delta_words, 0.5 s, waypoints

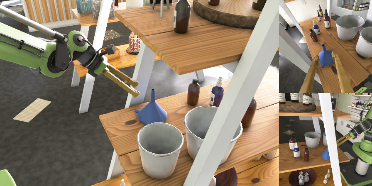R -24 517 779, 74 67 6, 7 1 -100, 46. Camera 656, -1 57 82, 100 1 0

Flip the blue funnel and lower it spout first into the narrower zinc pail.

R right 48 down 24 away 7 tipaway 0
